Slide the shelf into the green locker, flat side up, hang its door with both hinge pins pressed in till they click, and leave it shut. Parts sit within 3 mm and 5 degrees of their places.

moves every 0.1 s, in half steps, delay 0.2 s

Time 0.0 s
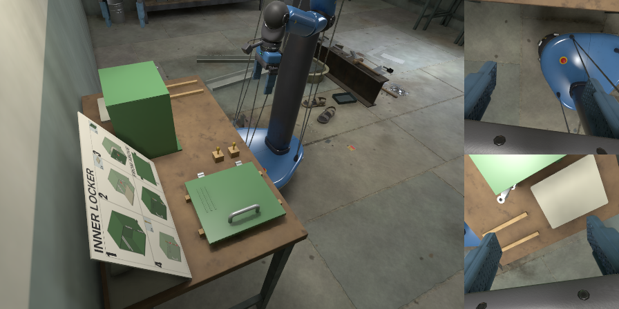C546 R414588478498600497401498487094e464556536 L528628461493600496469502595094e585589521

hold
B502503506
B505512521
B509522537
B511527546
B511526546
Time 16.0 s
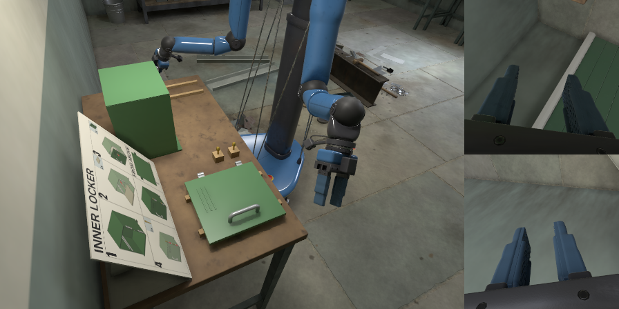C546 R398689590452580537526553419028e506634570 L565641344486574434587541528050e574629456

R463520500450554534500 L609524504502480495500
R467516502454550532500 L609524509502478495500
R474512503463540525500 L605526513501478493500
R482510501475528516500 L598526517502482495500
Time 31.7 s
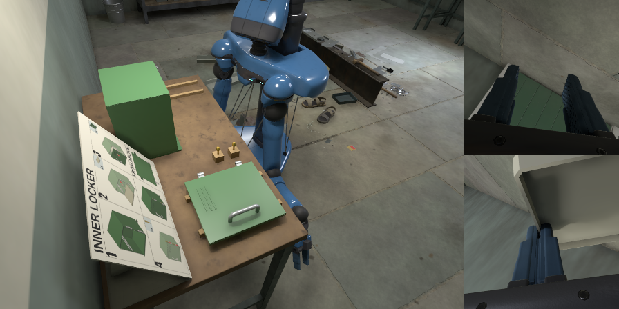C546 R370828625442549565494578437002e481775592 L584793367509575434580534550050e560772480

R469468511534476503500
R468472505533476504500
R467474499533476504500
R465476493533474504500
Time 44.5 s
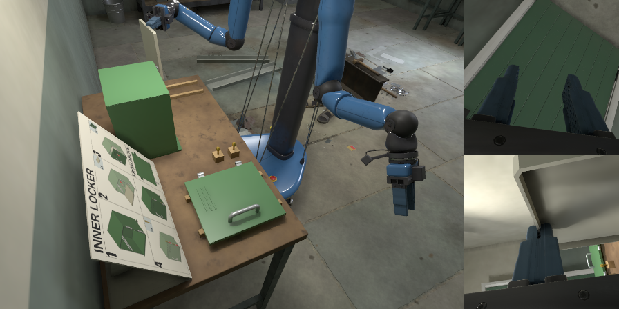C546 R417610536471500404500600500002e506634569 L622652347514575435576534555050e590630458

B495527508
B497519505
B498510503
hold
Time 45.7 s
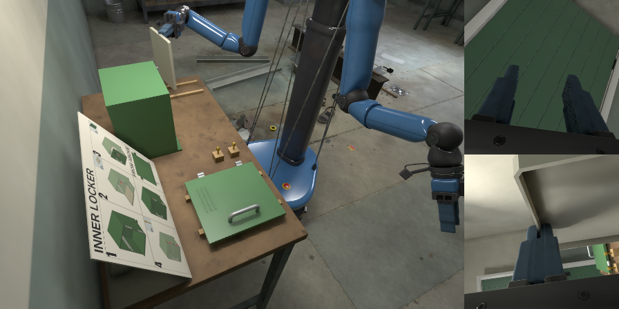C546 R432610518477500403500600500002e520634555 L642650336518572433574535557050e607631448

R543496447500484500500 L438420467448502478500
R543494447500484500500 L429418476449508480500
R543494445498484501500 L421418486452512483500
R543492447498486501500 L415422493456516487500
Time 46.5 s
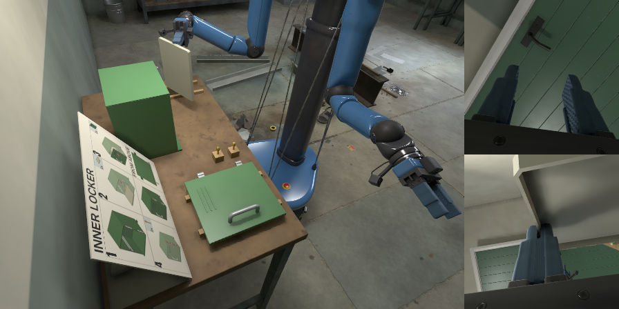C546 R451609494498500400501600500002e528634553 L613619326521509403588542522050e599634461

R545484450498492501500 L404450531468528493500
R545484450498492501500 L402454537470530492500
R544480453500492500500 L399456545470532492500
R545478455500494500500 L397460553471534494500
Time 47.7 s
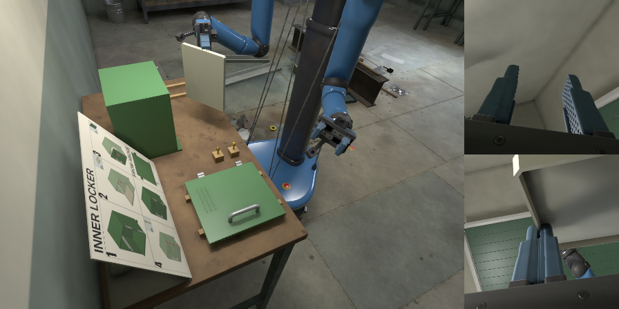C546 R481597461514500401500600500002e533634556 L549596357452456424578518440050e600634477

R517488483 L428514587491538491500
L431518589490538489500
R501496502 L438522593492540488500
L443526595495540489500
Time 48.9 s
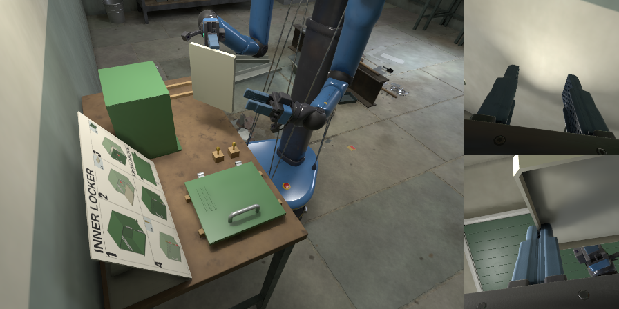C546 R487594455516501401500600501002e531634556 L510612419405469499502497400050e609632488

L500532575500530487500
L500524551500520491500
L501512526500510496500
hold
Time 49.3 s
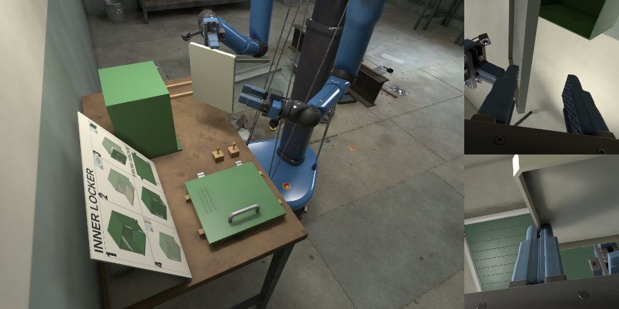C546 R487594455516501401500600501002e531634556 L509621439405480524475500403050e612631490

hold
L499498498
L497498499500500500490
L485496505
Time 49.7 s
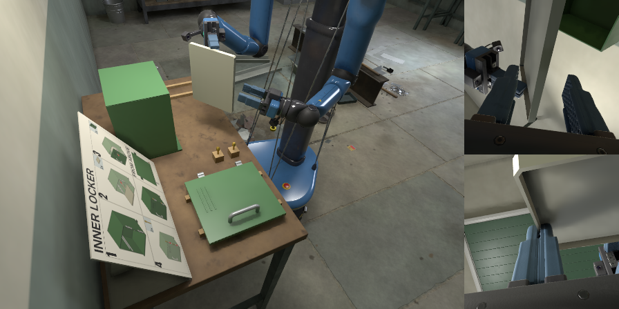C546 R487594455516501401500600501002e531634556 L509623443406482529471500404050e612631490

L471494509
L464494512
L461494511
L461492511
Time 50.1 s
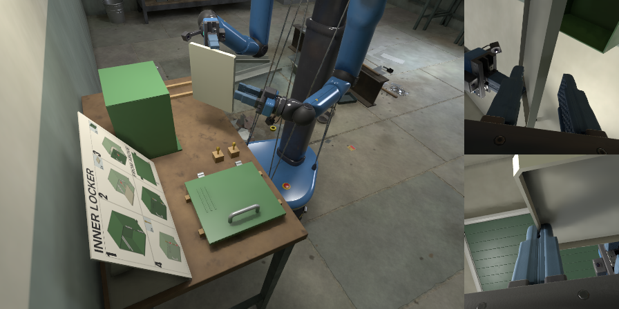C546 R487594455516501401500600501002e531634556 L504622444406482529471500404040e612632488

L461492511500502500500
L465494510
L471494509
L485496505
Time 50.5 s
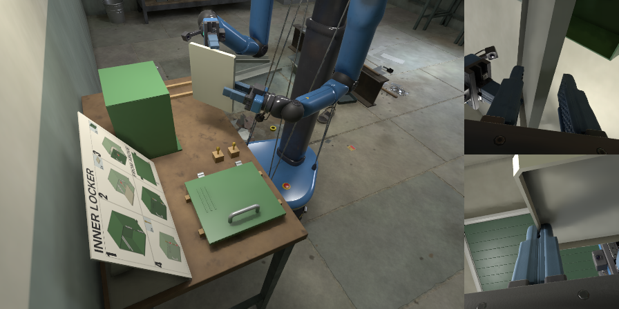C546 R487594455516501401500600501002e531634556 L495621446406482530470500405040e611633482

L496498502
hold
L503500501500500500460
hold
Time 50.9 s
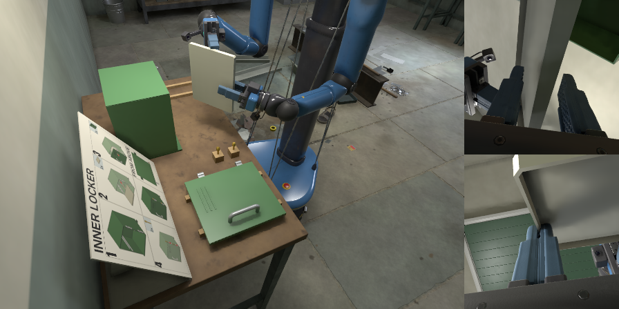C546 R487594455516501401500600501002e531634556 L492620447406482529470500405040e609633480

L500498500
hold
hold
hold
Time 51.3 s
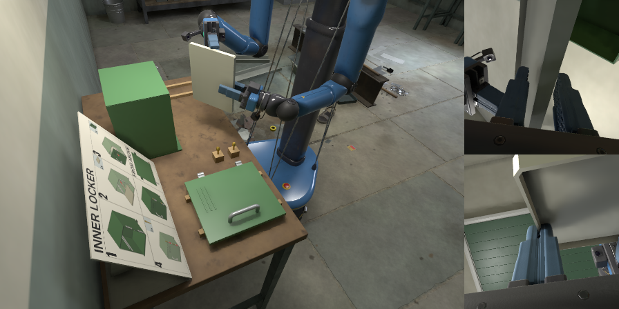C546 R487594455516501401500600501002e531634556 L492620447406482529470501405023e609633480

hold
hold
R504496509491498504500 L500498500493500503500
R509496515483498510500 L500496500485498509500
R515498522475498514500 L500494500477498513500
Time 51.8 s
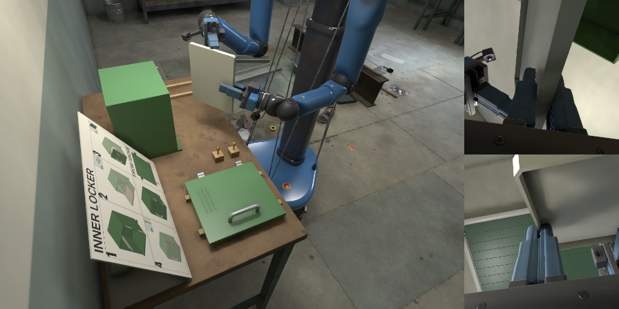C546 R487594455516500401500600500002e531634556 L492620447406482529470500405016e609633480

R515498526472500515500 L500492500472498515500
R515500528470500516500 L500492500471498518500
R515502526469498519500 L500490500471498518500
R514506525469498519500 L499492498471498518500
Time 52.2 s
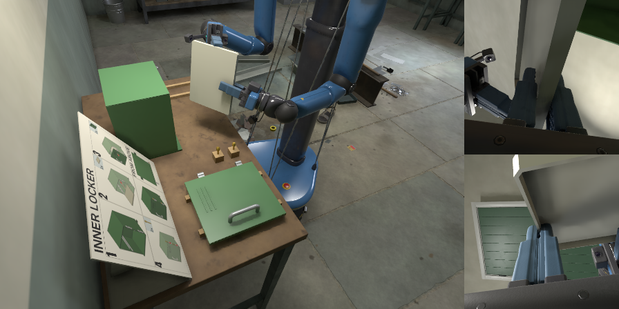C546 R490594460517483403489598481002e538633561 L492619447408478533472478406016e608633479

R514508525471500518500 L499492498472498520500
R514510525470500516500 L500490500472498520500
R514510525468498517500 L500490500470498521500
R513512523469498519500 L501490502470498521500
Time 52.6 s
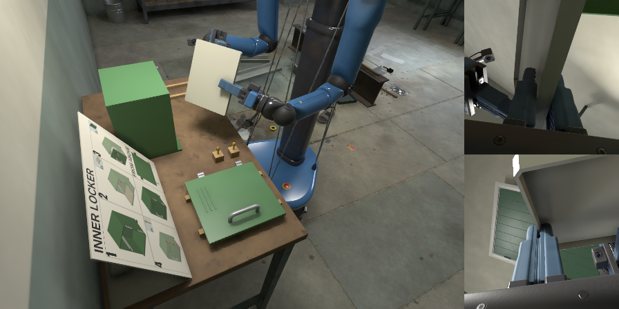C546 R493596465521463409476588459002e544632564 L492617447411473537478454414016e606634477

R512514521471498518500 L501490502472498520500
R511516519471500518500 L500492500472500520500
R510516517469500519500 L500492500470500521500
R510518517469498519500 L501492502470498521500
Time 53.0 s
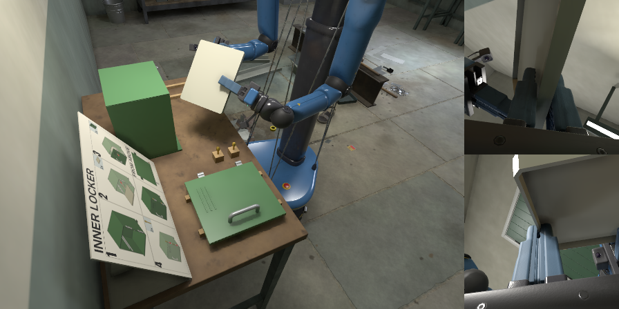C546 R495599470527446420466572440002e544632565 L492615447415470543487433427016e603634475

R508518516469500519500 L501492502472498520500
R509520514468500517500 L501492502472500520500
R508520512470500516500 L503492501472500520500
R504518509475498514500 L503492501475498518500
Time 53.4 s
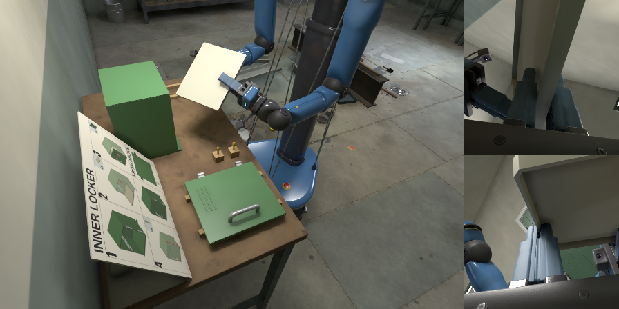C546 R497604474536433435457550425002e539633562 L492614448419468549498417444016e600634472

R503514505481498511500 L502492499480498514500
R504506503487500506500
hold
L501498502
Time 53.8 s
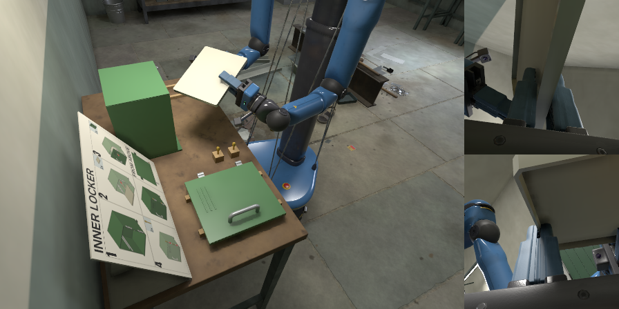C546 R498608475543427447453532418002e533634557 L492612448422470554508409460016e597634470

L501498502499500503500
R501498502
hold
R501500502500500500524
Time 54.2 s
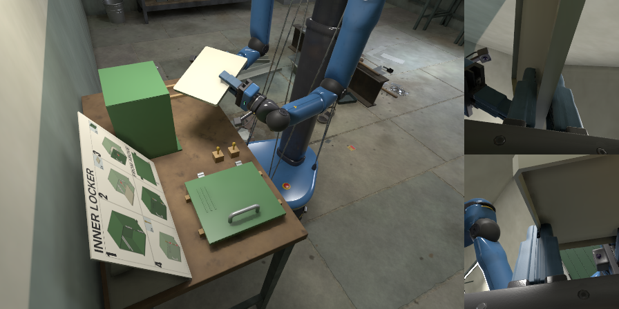C546 R498608475543427447453532418002e533634557 L492612448422469554508409460016e597634470

hold
L502498499501500502500
hold
hold
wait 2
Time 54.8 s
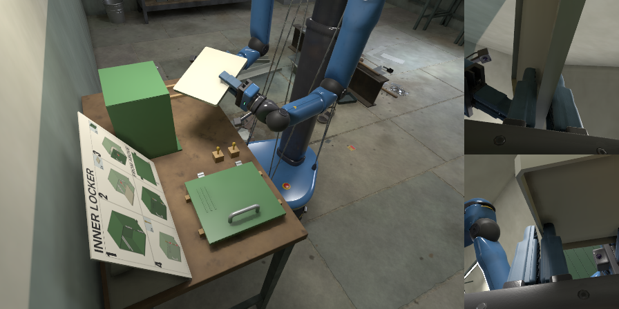C546 R498608475543427447453532418014e533634557 L492613448422469554508409460016e597634470

hold
R501502502
R497514508
R494526516
R490532516504502503500
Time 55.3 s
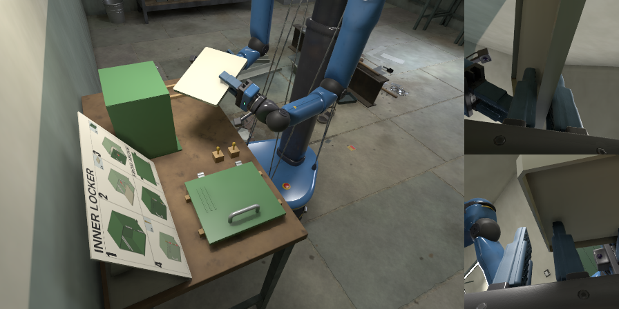C546 R498608475543427447453532418026e533634557 L492613448422469554508409460016e597634470

R485532509508506507500
R474532497518514516500
R463532486529522524500 L501498502
R451534485535528528500 L500504504497492504500
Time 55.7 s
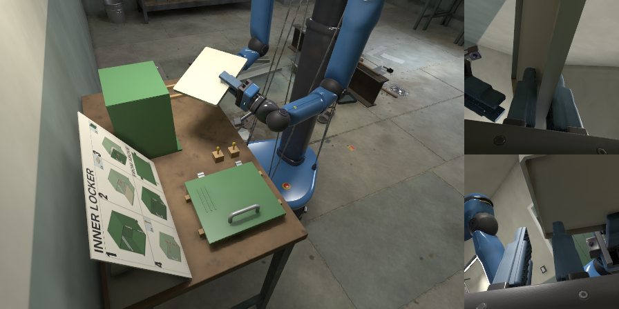C546 R496615478544429444450533420026e532634556 L492613448422469554508409460016e597634470

R442538489538530529500 L502510508491484504500
R437542497540532528500 L504518514485476505500
R433544503540532528500 L504524518482470508500
R430544511540530528500 L505526520480468509500
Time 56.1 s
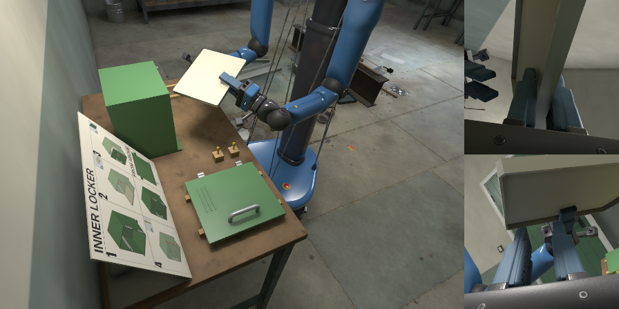C546 R485623475542456421429538441026e532634555 L492614449419471551511407464016e600634472

R428544516541530527500 L504526518479466507500
R429544522543530526500 L500528518482464508500
R430542530543528526500 L496532520486464507500
R435536535540526525500 L490534522489466505500
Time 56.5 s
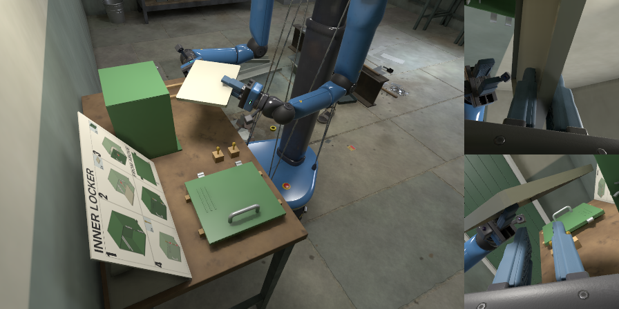C546 R469633477527491404410534472026e531634554 L493620452409473533522404484016e611633480

R440530537540524525500 L484534523491468504500
R445524539537522522500 L482532519495474503500
R451518541533520520500 L483528515496480502500
R452514540533518520500 L484524512498482501500
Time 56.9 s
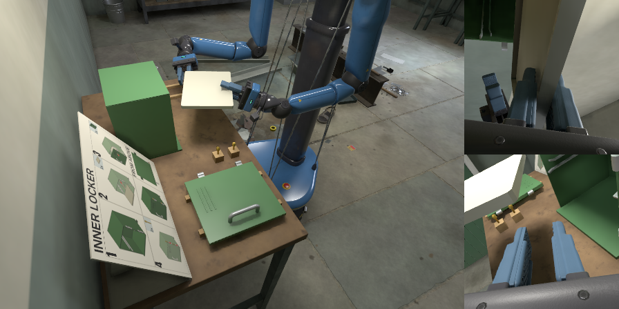C546 R454642485505525403402520500026e530634553 L490628457404472509528404500016e620631480

R453508542531518519500 L484522514499482503500
R457504544531518519500 L484520514499482503500
R459500545530516517500 L484522512499482503500
R466498540525514515500 L476526511499480503500
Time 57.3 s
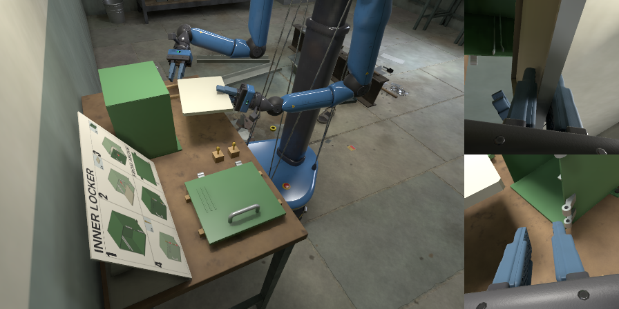C546 R443645494486548413401503517026e529634553 L486635460404473494527404505016e620632474

R474498530517512512500 L469528510498478501500
R487500515509506505500 L464520504500484500500
L468510497500492500500
L483502497
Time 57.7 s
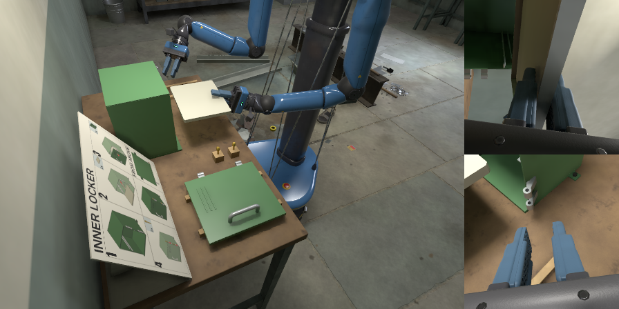C546 R435645503471560425405487527026e528634553 L481641462406472479526404510016e613633471

L497498499
hold
L502496499499500503500
L500496500
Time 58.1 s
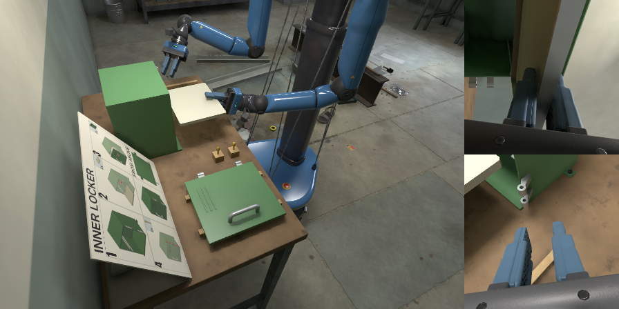C546 R435645503471561426405487527026e528634553 L477643462407473476525404511016e608634471

hold
L501496502499500503500
hold
L496494502
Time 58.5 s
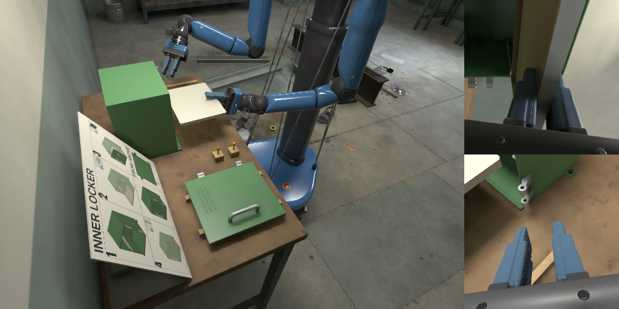C546 R435645503471561426405487527026e528634553 L477643462407473476525404511016e608634471

L492488502498502501500
L484488499
L477490493499502503500
L471494489
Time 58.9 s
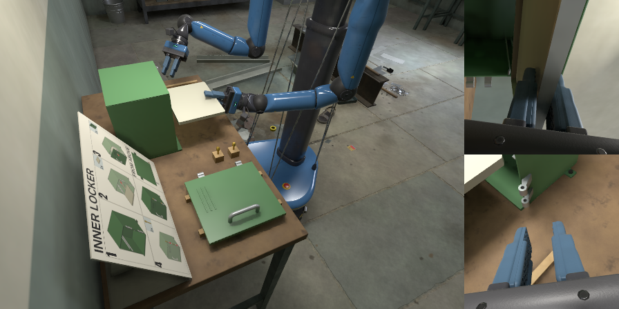C546 R435645503471561426405487527026e528634553 L475642462406473477525404511016e607634471

L467496487
L466496485
L464496484
L462498485500500500500
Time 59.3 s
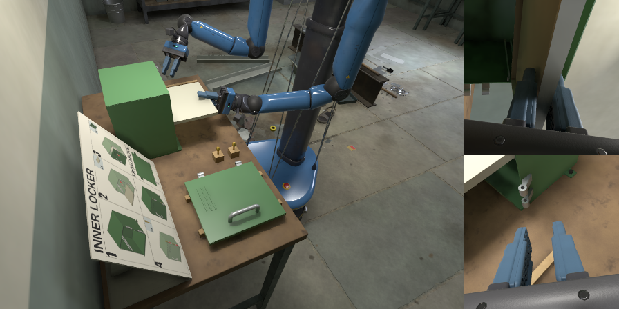C546 R435645503471561426405487527026e528634553 L469641459406473478525404511016e602634471

L459496484
L452498478502500499500
L442498474503500496500
L436500472502500495500
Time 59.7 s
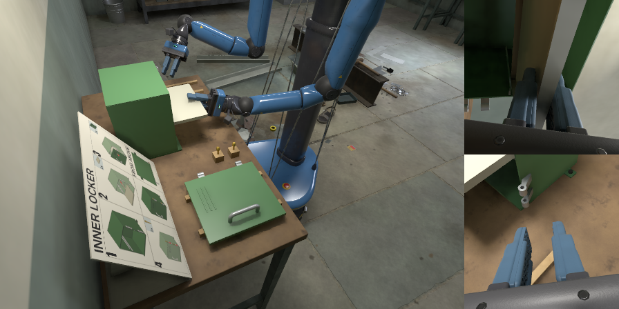C546 R435645503471561426405487527026e528634553 L460641455406474477524404511016e593634471

L435502471504500494500
L435504471505500491500
L438502471505500491500
L449502475
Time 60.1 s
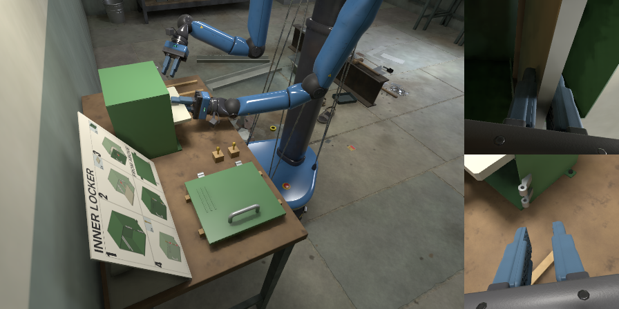C546 R435645503471561426405487527026e528634553 L446641449405477477521403509016e579632470

L461500483503500496500
L472500487
L475498489
L483498492
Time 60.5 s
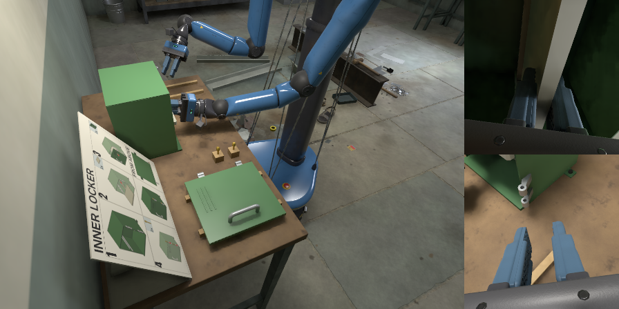C546 R435645503471561426405487527026e528634553 L435642444405481476517402507016e568629467

hold
L500498500502502499500
hold
hold
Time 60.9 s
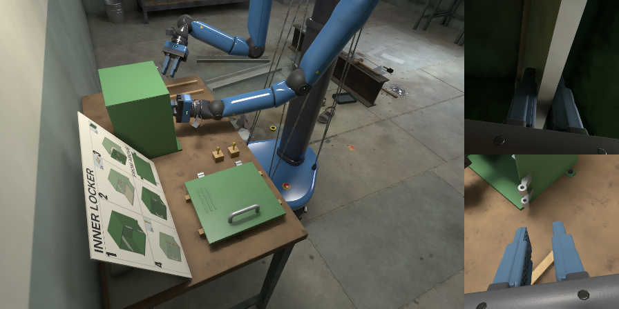C546 R435645503471561426405487527026e528634553 L432642443405482476517402507016e563627467

hold
L500498500502500499500
L500500500502500499530
hold
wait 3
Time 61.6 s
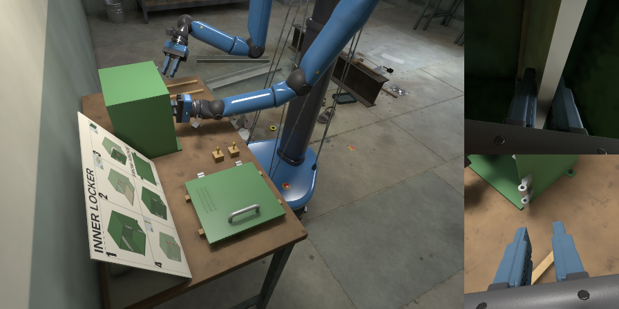C546 R435645503471561426405487527026e528634553 L432642443404482477516402507016e564627466

hold
hold
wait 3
L508500503
L528500507
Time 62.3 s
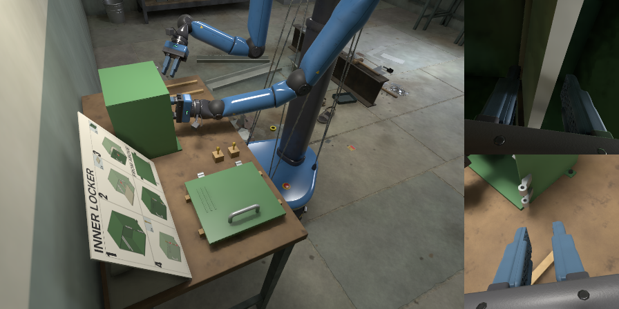C546 R435645503471561426405487527026e528634553 L432642443404483477516402506046e564627467

L547502511
L561500513
L568496508502500499504
L567482488511500499500
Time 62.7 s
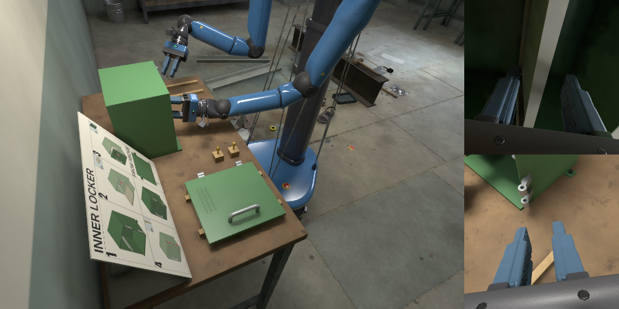C546 R435645503471561426405487527026e528634553 L439642444404483477516401506046e570630468

R505498496500498500504 L560474463521502497500
R517500479497496499500 L550482437533500487500
R532502459493492499500 L537492419543498480500
R544504442490490498500 L528496408544494482500
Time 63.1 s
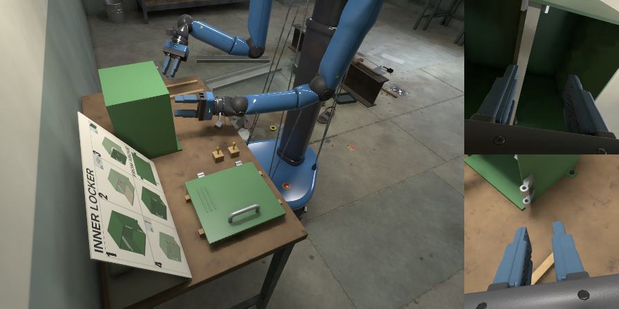C546 R436645502472561426404487526026e528634553 L454639439404489476513401495050e586633469

R553504433488488497500 L522502397543488482500
R560502426487484495500 L518516392545484479500
R563504422487484495500 L519530394546482476500
R564504419485484496500 L522534397546480476500
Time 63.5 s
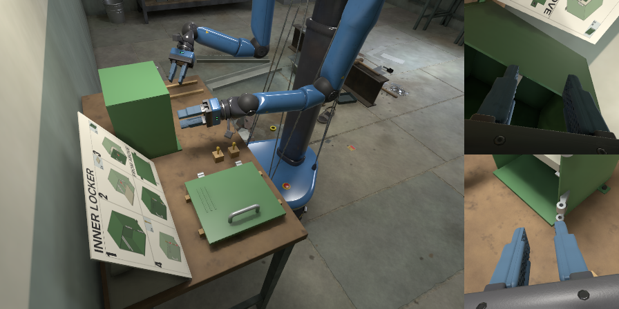C546 R446646489479555419402491519030e533634554 L460638418405513470500408461050e590634468

R564504419485484496500 L525536398545478474500
R564504419486484493500 L530536400545474474500
R564504419486484493500 L537534403545472474500
R561506418485484496500 L544530405544472477500
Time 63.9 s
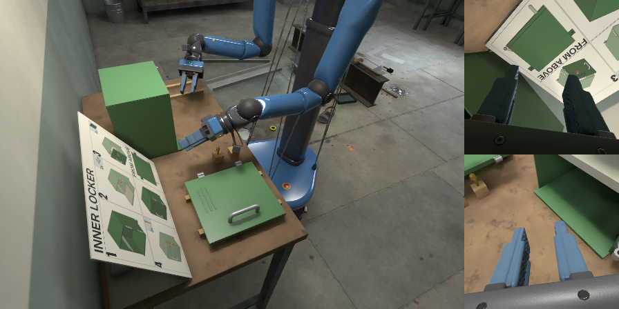C546 R461647471492547412400496507030e536634557 L465646395416541466493428431050e582632461

R557506418486484498500 L551526406544470477500
R553510416486486498500 L560520410544466475500
R551512415486488498500 L567512416542464476500
R546514414486490498500 L572506422543464478500
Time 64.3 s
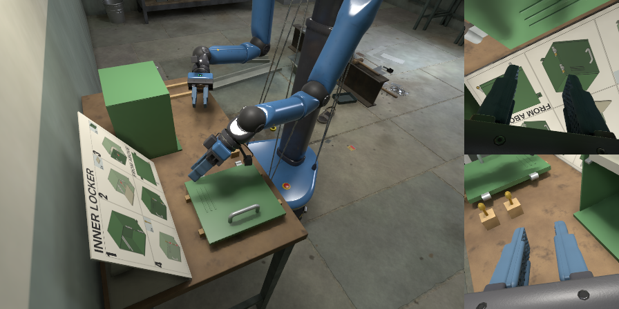C546 R474648453504538407400499496030e534634558 L476653374433567467501457410050e574628449

R543516413486490498500 L578500426543464478500
R542516414486490498500 L582492435538464478500
R538516420488492499500 L580486445535464479500
R529512438491494500500 L563486460527472483500
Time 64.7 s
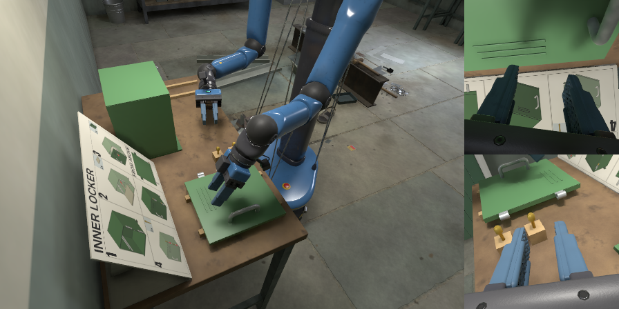C546 R485652433512527405401500488030e528634553 L493654357454586477523486404050e568621434

R518506458493496499500 L545488474519482489500
R509502481496498500500 L524492489510490493500
R502500495 L507496497
hold
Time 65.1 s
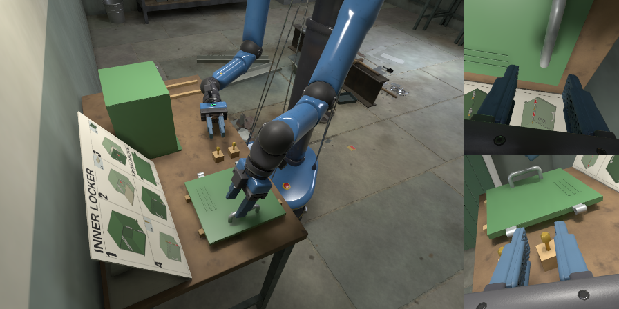C546 R490654421516521404401500483030e523634546 L505651349467593486541501409050e567614423

hold
hold
hold
R501504493 L498514501503500496500
R501510484 L498528501505500491500
